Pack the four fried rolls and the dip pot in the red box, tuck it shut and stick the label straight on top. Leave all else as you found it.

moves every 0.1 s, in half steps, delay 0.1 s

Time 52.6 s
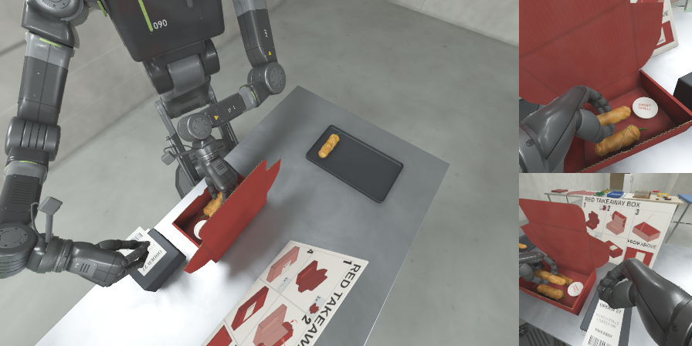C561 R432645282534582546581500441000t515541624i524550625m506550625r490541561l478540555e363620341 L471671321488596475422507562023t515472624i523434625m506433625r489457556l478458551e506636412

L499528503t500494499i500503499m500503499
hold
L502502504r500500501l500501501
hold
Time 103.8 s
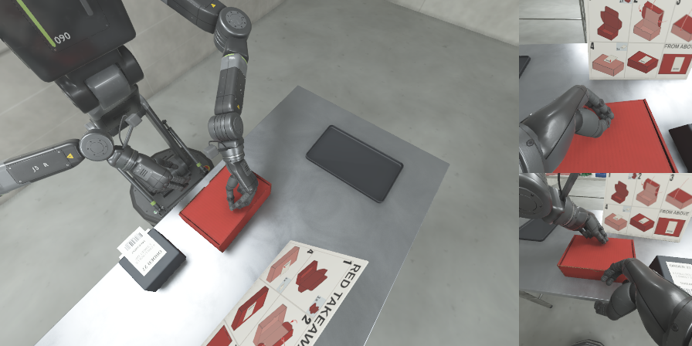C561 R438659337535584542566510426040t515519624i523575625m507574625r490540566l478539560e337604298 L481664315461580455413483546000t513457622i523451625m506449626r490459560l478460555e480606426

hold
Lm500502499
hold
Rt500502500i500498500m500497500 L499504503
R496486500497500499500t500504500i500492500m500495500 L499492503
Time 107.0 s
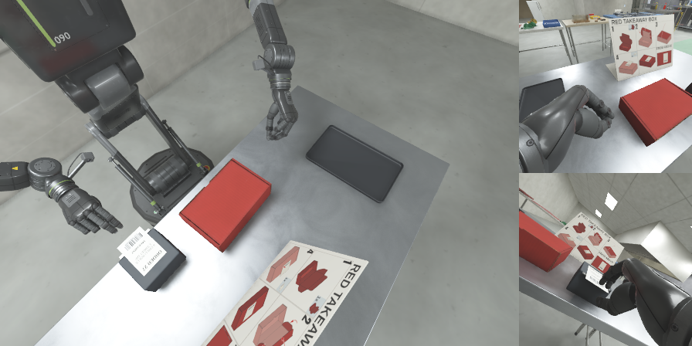C561 R400664300551577461561436453022t515529625i524566626m507566625r490540566l479539560e301599305 L509650366457582461432500574000t514458622i524451625m506449626r490459560l478460555e489591475

hold
R509502496 Lt502497500
R518506490500502500500
R529510481e527514493
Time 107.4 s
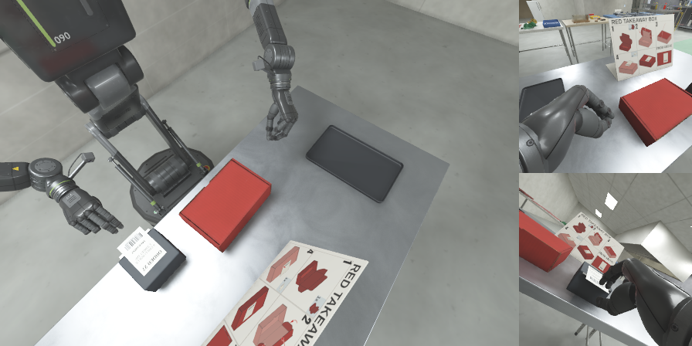C561 R402665300551577461561436453022t515529625i524566626m507566625r490540566l479539560e302600304 L509650366457582461432500574000t514458623i524451625m506449626r490459560l478460555e489591475

R534510477500504500500e531514491
R535506475
R531504476
R526500478
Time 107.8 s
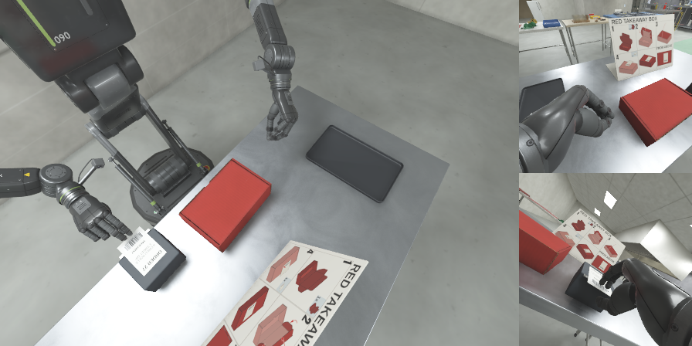C561 R409667294550577460560436452022t515529625i524566626m507566625r490540566l479539560e307603303 L509650366457582461432500574000t514457623i524451625m506449626r490459560l478460555e489591475

R522498484
R513496490
hold
hold
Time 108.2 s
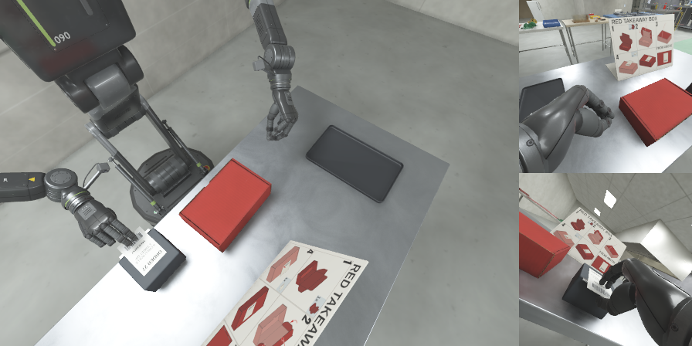C561 R412667292550577460560436452022t515529625i524566626m507566625r490540566l479539560e309603303 L509650366457582461432500574000t514457623i524451625m506449626r490459560l478460555e489591475

hold
Rt500504500i500496500m500498501
Rt500506500i500494500m500495501
Rt500506500i500494500m500495500
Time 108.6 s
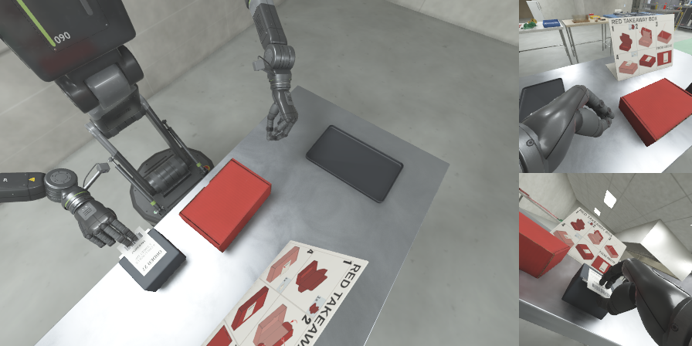C561 R411667292550577460560436452016t515532625i524562626m507564626r490540566l479539560e309603303 L509650366457582461432500574000t514457623i524451625m506449626r490459560l478460555e489591475

Rt500506500i500494500m500493500
Rt500505500i500494500m500494500
Rt500505500i500493500m500494500
Rt500506499i500498499m500498499
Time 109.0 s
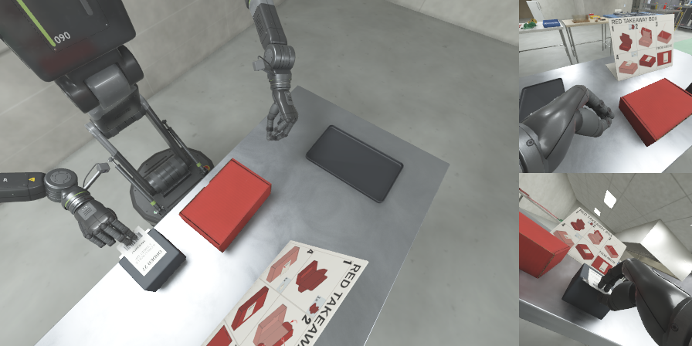C561 R411666293550577460560436452006t515536625i524556627m507558627r490540566l479539560e309603303 L509650366457582461432500574000t514457623i524451625m506449626r490459560l478460555e489591475

Rt500504498i499496498m500497498
Rt500508497i499495498m499495497r500500499l500500499
Rt501508497i499493498m499494497r500500497l500500497
R498498501m499494498
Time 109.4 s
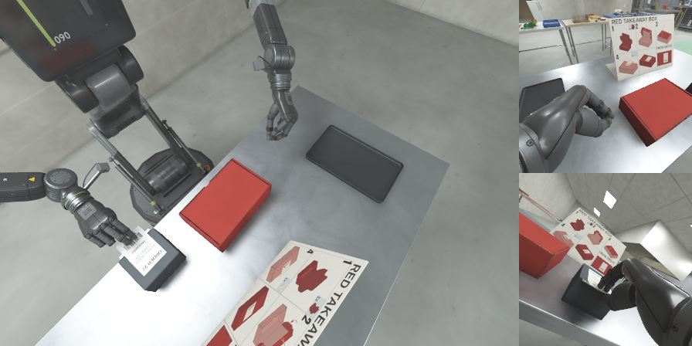C561 R412666292550576460560436452002t515539624i524555626m506557625r490540564l479540558e309603303 L509650366457582461432500574000t514457623i524451625m506449626r490459560l478460555e489591475

R500490500t501507498r500500497l500500497
R502478499t501507498i498494498r500500497l500500498
R503464497t501508498i498493498m500495498r500500497l500500498
R505454496t501508497i498493497m500496498r500500497l501501498
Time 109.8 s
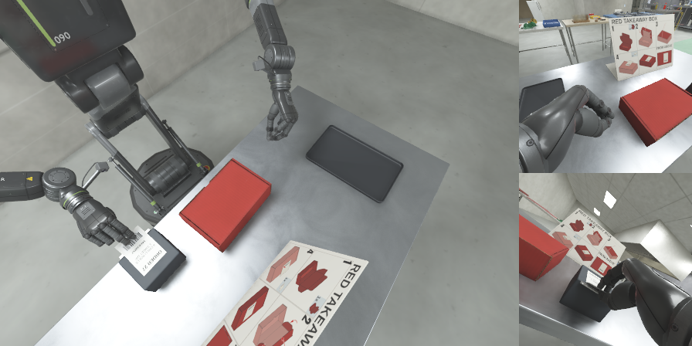C561 R412663292550577460560436452000t515541624i524554626m506554625r490540561l479540556e308602302 L509650366457582461432500574000t514457623i524451625m506449626r490459560l478460555e489591475

R508446492t501509497m500496498r500500497l501501498
R508440494l500501498
R508432494m500496498r500501498l500500498e492466490
R505428496l500500498
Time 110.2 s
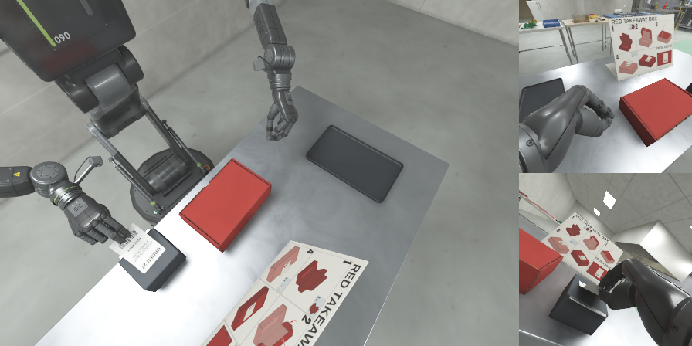C561 R414652291550577460560436452000t515542623i524552625m506554625r490540558l479541553e306597301 L509650366457582461432500574000t514457623i524451625m506449626r490459560l478460555e489591475

R503418501r500501498l500501498
R502416510
R528426525497500499500
R559444538497500497500t500508497r499501499
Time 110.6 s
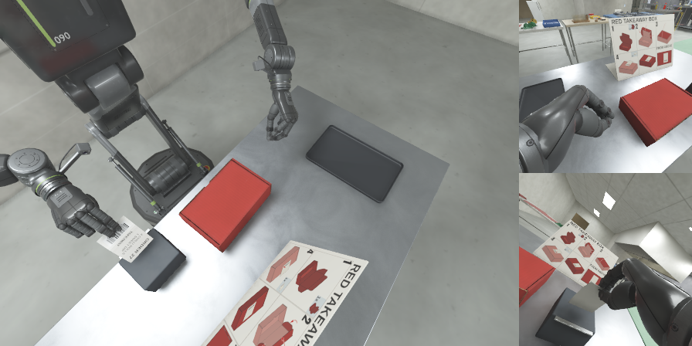C561 R415637292550577460560436452000t515542623i524552625m507554625r491541557l478542551e305591300 L509650366457582461432500574000t514457623i524451625m506449626r490459560l478460555e489591475

R590468549496500495500e597540479
R604486552e619550483
R609496554497502497500e629554492
R607500555496502495500e628556505
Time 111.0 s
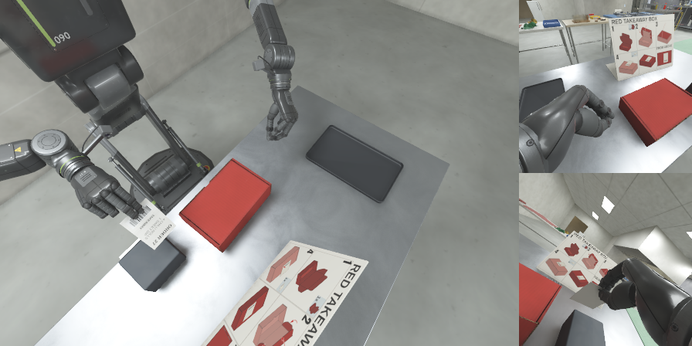C561 R437634303552574458558433453000t515542623i523552625m507554625r490542556l478542551e325600297 L509650366457582461432500574000t514457623i524451625m506449626r490459560l478460555e489591475

R606502556496502495500e627550514
R606506556496502495500e625544524
R605510554496502495500e620540532
R605514554496502495500e615536541
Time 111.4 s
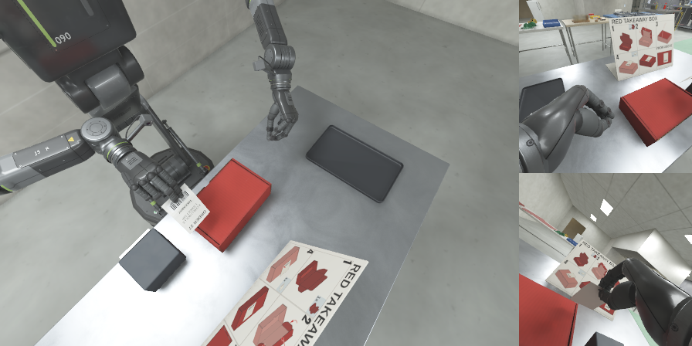C561 R457635313553572455555430454000t515542623i523552625m507554625r490542556l478542551e349609301 L509650366457582461432500574000t514457623i524451625m506449626r490459560l478460555e489591475

R600518552498502494500e606532547
R589516547e594526548
R567512537498500496500e571518540
R545508525e546510528
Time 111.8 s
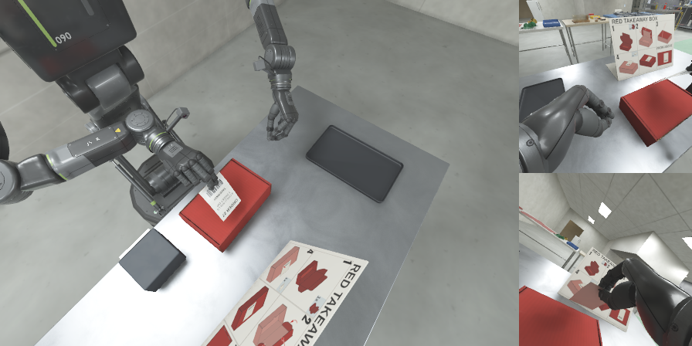C561 R473638321554570454554429454000t515542623i523552625m507554625r490542556l478542551e367614310 L509650366457582461432500574000t514457623i524451625m506449626r490459560l478460555e489591475

R522504512
R506500504499500498500
hold
hold
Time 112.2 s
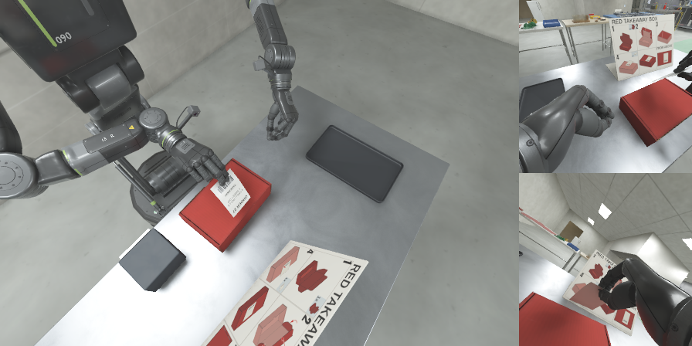C561 R476639322555569453553428455000t515542623i523552625m507554625r490542556l478542551e370615312 L509650366457582461432500574000t514457623i524451625m506449626r490459560l478460555e489591475

hold
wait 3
R495498498
hold
hold
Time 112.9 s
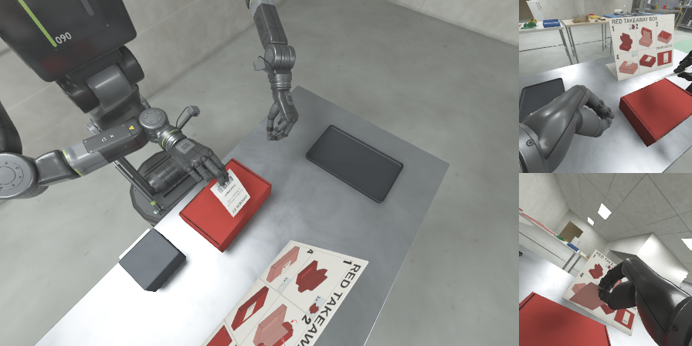C561 R476639322555569453553428455000t515542623i523552625m507554625r490542556l478542551e370615312 L509650366457582461432500574000t514457623i524451625m506449626r490459560l478460555e489591475

hold
R496510502502498499500 L492500486
R493522503502496499500 L483502470
R491534504503494497500 L472506442
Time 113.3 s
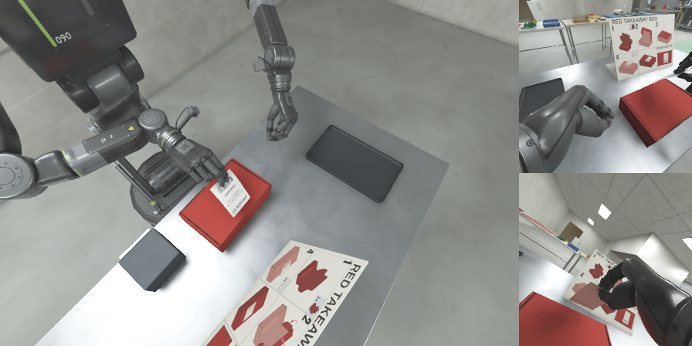C561 R475641323556570455553428455000t515542623i523552625m507554625r490542556l478542551e369616312 L508651364457582461432500574000t514457623i524451625m506449626r490459560l478460555e489591473

R487538505503494497500 L461508423
R480540510501496493500 L454510406
R473542518495498489500e483524511 L452510401e502510412
R470544521492500486500 L451512397
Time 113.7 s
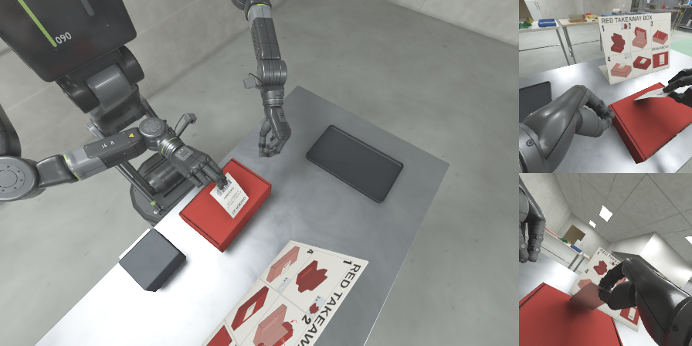C561 R473649325560567456551426456000t515542623i523552625m507554625r490542556l478542551e365620313 L501653348457582461432500574000t514457623i524451625m506449626r490459560l478460555e490594459

R471546523489500485500 L449512400
R474544520490500487500 L449514400
R478536516491500489500 L449516404499500498500
R488520507 L451520419
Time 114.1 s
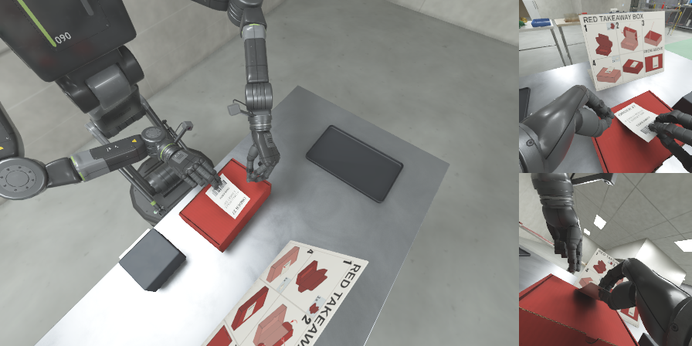C561 R468657328565559452545419461000t515542623i523552625m507554625r490542556l478542551e363626317 L492656328457582461433500574000t514457623i524451625m506449626r490459560l478460555e488597441

R495508504497500497500 L452526436e477518434
L457530453
L461532464
L473530481500500500500
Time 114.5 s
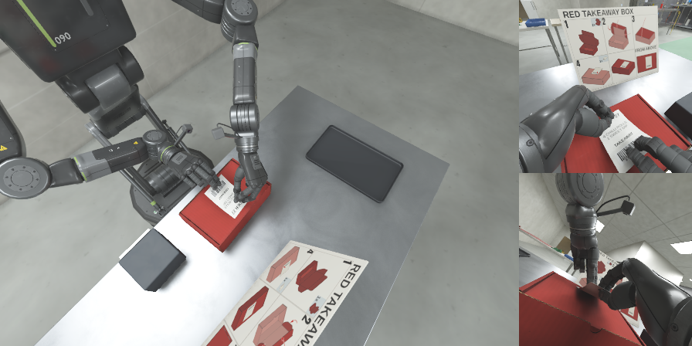C561 R468658328566557452544418463000t515542623i523552625m507554625r490542556l478542551e363627318 L483662318457582461433500574000t514457623i524451625m506449626r490459560l478460555e483601430

Rt499507498i499496499m499495498r500501500 L482524494
L492514501
hold
hold
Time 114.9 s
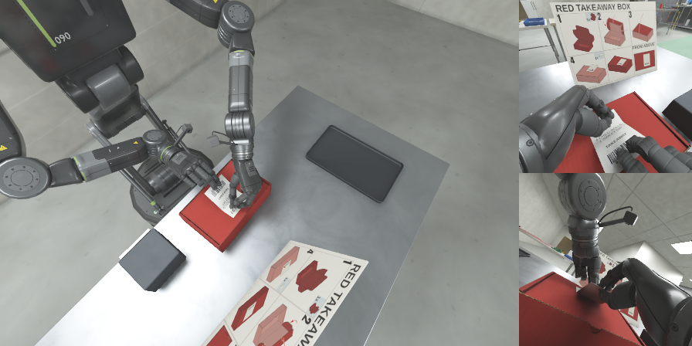C561 R468658329566557452544418463000t515541624i523552625m506553625r490543556l478542551e363627318 L482664317457582461433500574000t514457623i524451625m506450626r490459560l478460555e482603429

Rt500508497i499495498
R497498499
Rt500504499i500497499m500498499
Rt500500501i500501500m500499500
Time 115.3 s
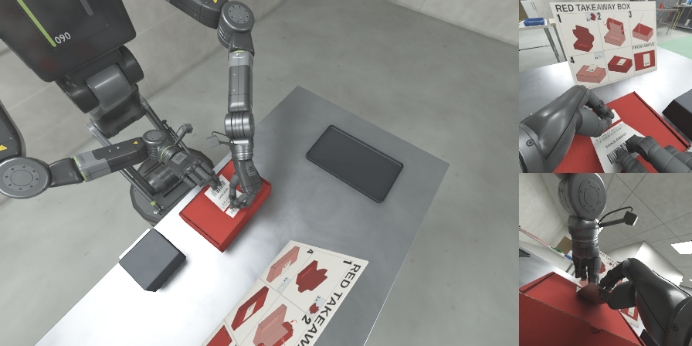C561 R468658328566557452544418463000t515541624i524552625m506554625r490543556l478542551e363627318 L482664317457582461433500574000t514458623i524451625m506450625r490459560l478460555e482603429

Rt500499500m500501500
Rt500498500i500502500m500502500 Lt502498499
Rt500497499i500502500m500503499
Rt500497500i500503500m500503500
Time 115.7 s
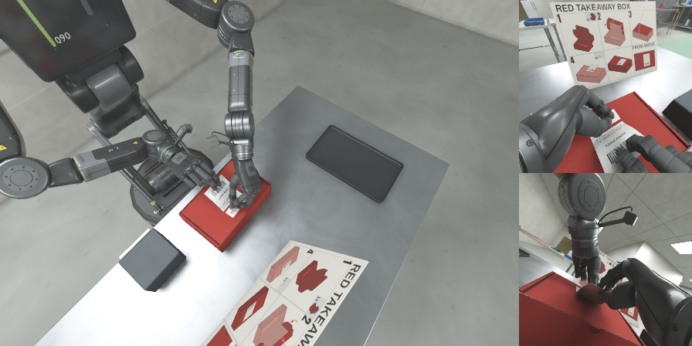C561 R468658328566558452544418463000t515539624i524554625m506556625r490543556l478542551e363627318 L482664317457582461433500574000t514458623i524451625m506450625r490459560l478460555e482603429

Rt500490500i500509500m500508500r500499502l500499503
Rt500482500i500514500m500513500r500498506
Rt500477499i500516500m500515500r500500505l501498506
Rt500480499r500500502
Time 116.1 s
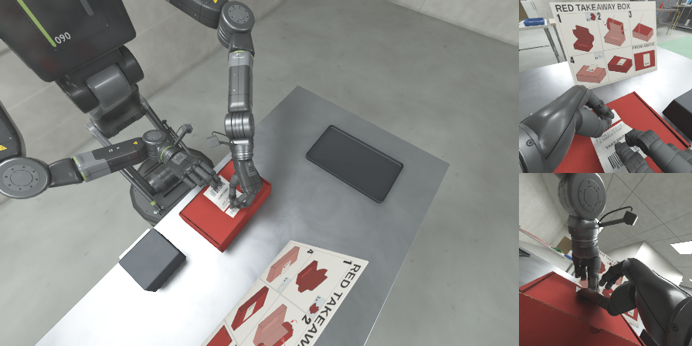C561 R467658328566557451544418463031t515522624i524568625m506569625r490541561l478540555e363627318 L482664316457582461433500574000t514458622i524451625m506450625r490459560l478460555e482603429

Rt500486499i500506500r500500502l500500503
Rr500500502l500500502
R497498503t500498500r500500502l500500502
R497500503t500501500r500500502 Lm499500500
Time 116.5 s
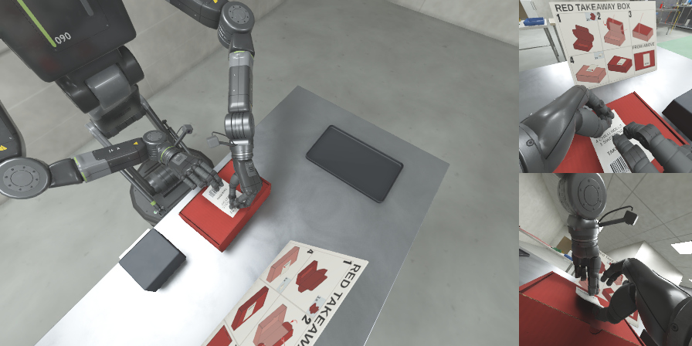C561 R468658328566557451544418463048t515510623i524574625m506574625r490541563l478539559e363627318 L481665316457582461433500574000t515458623i524451625m506450625r490459560l478460555e482603429

R499502503t500503500 Lt502498499
R500502500t500506501r500500502 L497506503
R500502500t500507501r500499501
Rt500506501r500499501
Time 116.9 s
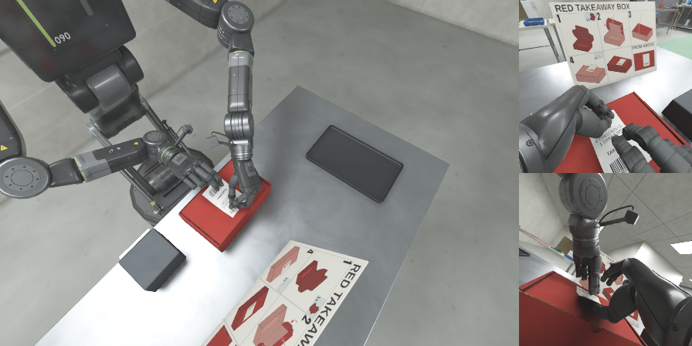C561 R468659328566557451544418463043t515516624i524574625m506574625r490541565l478540559e363627318 L481664316457582461433500574000t515458622i524451625m505450625r490459560l478460555e482603429

R499502503t500504500r500499501 Lm501501500
Rt500502500
R496502502
R493500505 Lm500501500
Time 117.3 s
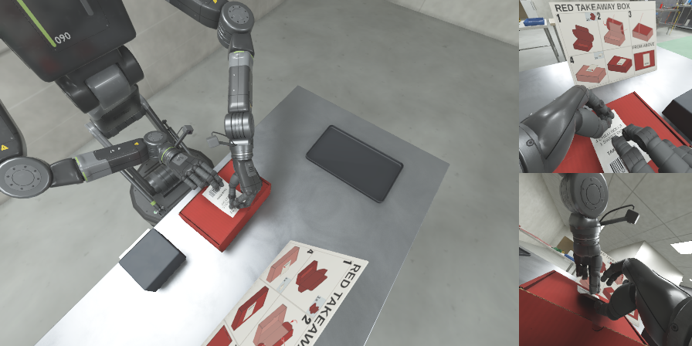C561 R468659328566557452544418463039t515519624i524574625m506574625r490540566l478540559e363627319 L481665316457582461433500574000t515458622i524451625m506450625r490459560l478460555e482603429

R485500511
R476498516e492500497
R472500520
R474498520
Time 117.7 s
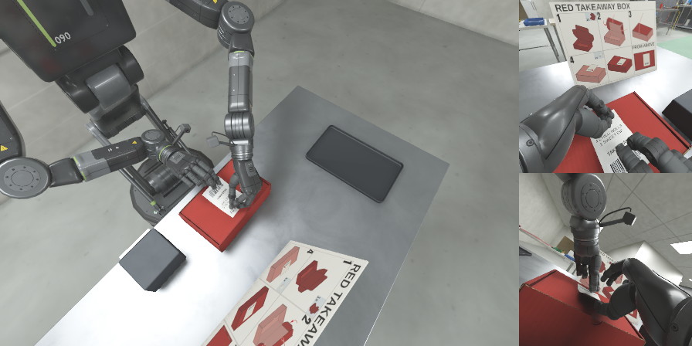C561 R464660331566557452544418463039t515519624i524574625m506574625r490540566l478540559e361627318 L481665316457582461433500574000t515458622i524451625m506450625r490459560l478460555e482603429

R478500516
hold
hold
hold
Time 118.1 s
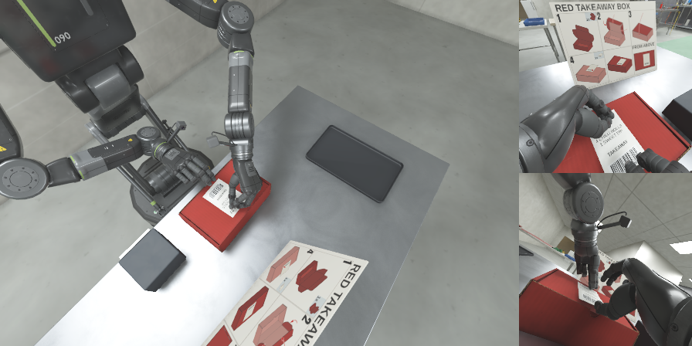C561 R462660333566558452544418463039t515519624i524574625m506574625r490540566l478540559e360628318 L481665316457582461433500574000t515458622i524451625m506450625r490459560l478460555e482603429

hold
hold
hold
R501498502
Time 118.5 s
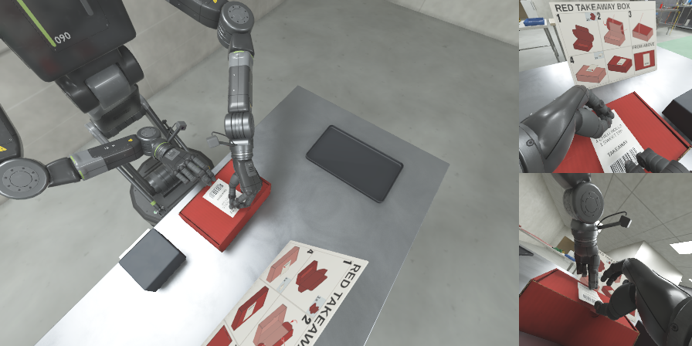C561 R462660333566557452544418463039t515519624i524574625m506574625r490540566l478540559e360628318 L481665316457582461433500574000t515458622i524451625m506450625r490459560l478460555e482603429

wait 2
R498498501
hold
R496498502
R487496505
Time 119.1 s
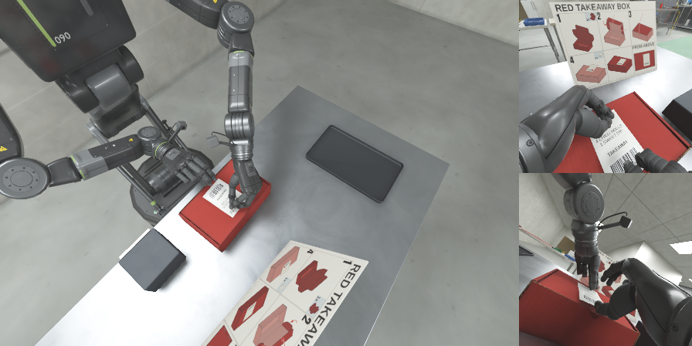C561 R462660333566557452544418463039t515519624i524574625m506574625r490540566l478540559e360628319 L481665316457582461433500574000t515458622i524451625m506450625r490459560l478460555e482603429

R474494506
R467492483
R466492454e462478466
R466492430e458468457
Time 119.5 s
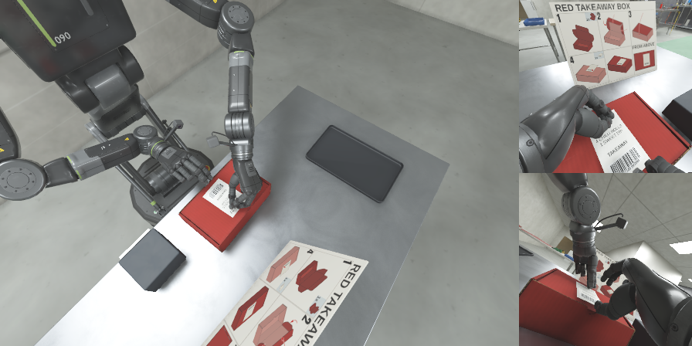C561 R458659332566558451544418463039t515519624i524574625m506574625r490540566l478540559e355627315 L481665317457582461433500574000t515458622i524451625m506450625r490459560l478460555e482603429

R469494426
R475502430
R484510440
R496516458
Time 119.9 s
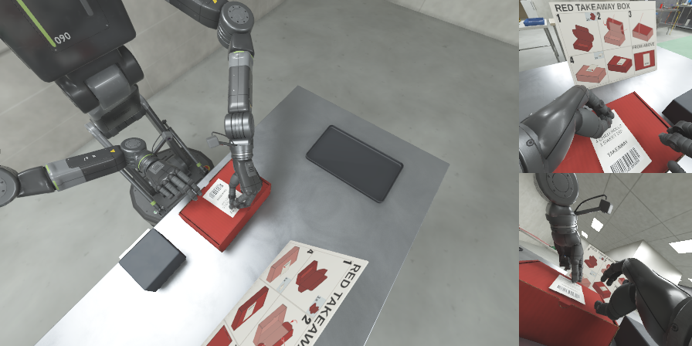C561 R452659318566558452544418463039t515519624i524574625m506574625r490540566l478540559e348622309 L481665316457582461433500574000t515458622i524451625m506451625r490459560l478460555e482603429

R503518475
R505514491
hold
hold
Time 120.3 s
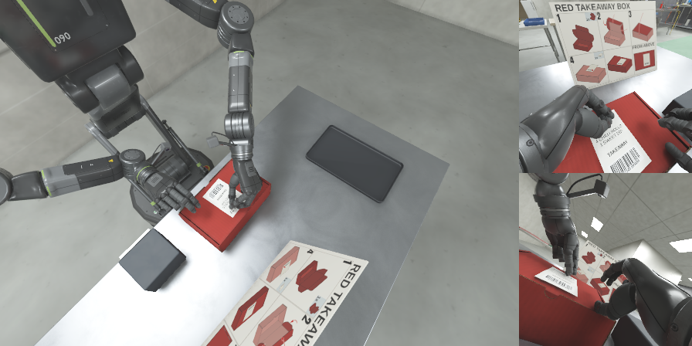C561 R453662313566557452544418463038t515521624i524574625m506574625r490540566l478540559e348622309 L481665316457582461433500574000t515458622i524451625m506450625r490459560l478460555e482603429

hold
L490504508
Rt500498501 L479504517
Rt500497501 L468506526
L460506534
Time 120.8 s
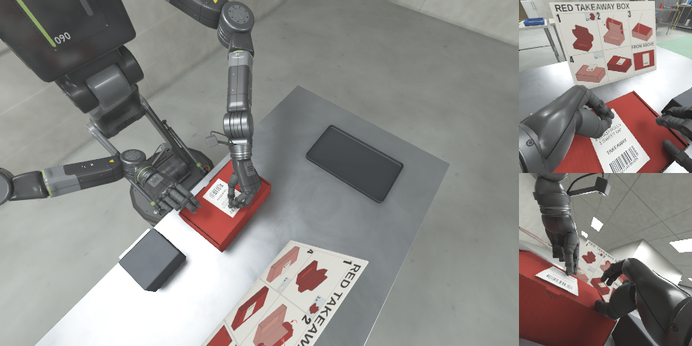C561 R453662313566558452544418462037t515522624i524574625m506574625r490540566l478540559e348622309 L479665318458582461433500574000t515458622i524451625m506450625r490459560l478460555e482605431

L454504536
Rt500496500 L453504537
L453506537
Rt500495500 L453504537
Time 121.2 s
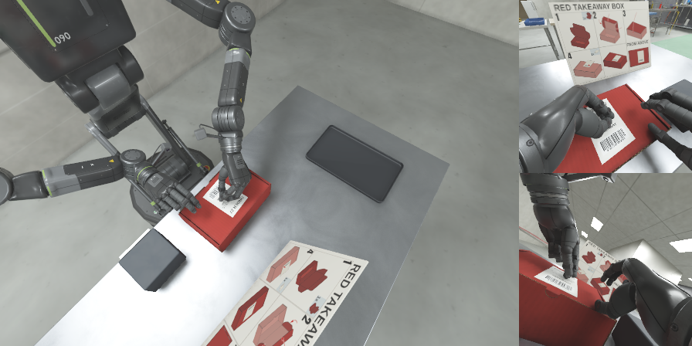C561 R453662313566558452544418463037t515522624i524574625m506574625r490540566l478540559e348622309 L471665324458582461433501574000t515458622i524451625m506450625r490459560l478460555e482609438

L452502524
Rt500495501 L449502502
Rt500494501 L464502476
L493502457
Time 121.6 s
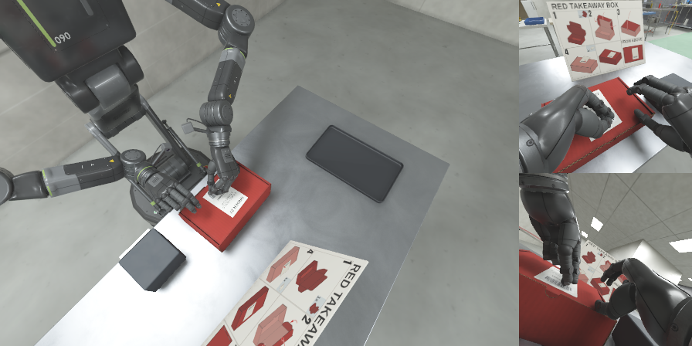C561 R453662313566557451544418463037t515521624i524574625m506574625r490540566l478540559e348622309 L463665326458582461433500574000t515458622i524451625m506450625r490459560l478460555e480613439

L527500450
L548500448
L559500449
Rt500493500 L564500452
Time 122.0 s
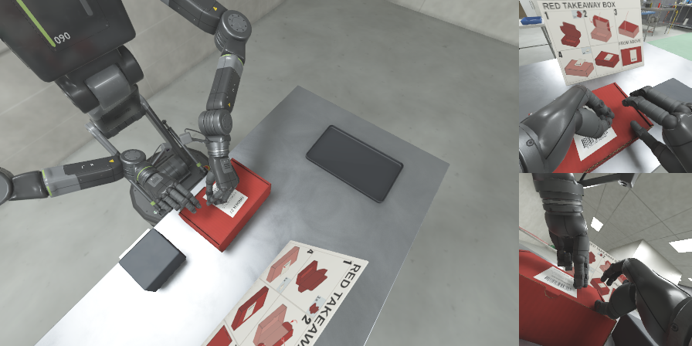C561 R453662313566557451544418463038t515521624i524574625m506574625r490540566l478540559e348622310 L467665317457582461433500574000t515459622i524451625m506452624r490459560l478460555e479610430

L568500465t502498499
L567502489
L564502519
Rt499493501 L560502546
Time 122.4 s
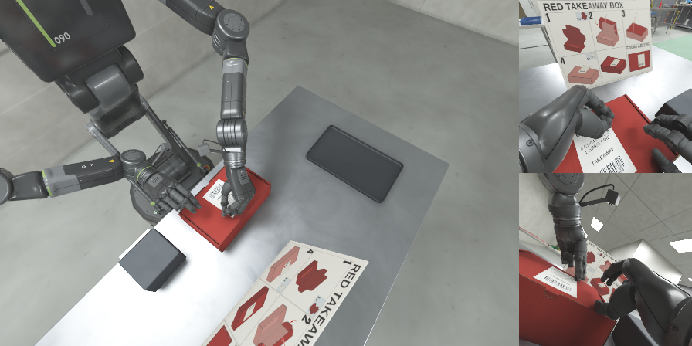C561 R453662313566557452544418462038t516520624i524574625m506574625r490540566l478540559e348622310 L479665311457581461433500574000t515459622i524451625m506452624r490459560l478460555e479605425

L539504562
L507504569
L471506566
L449506560
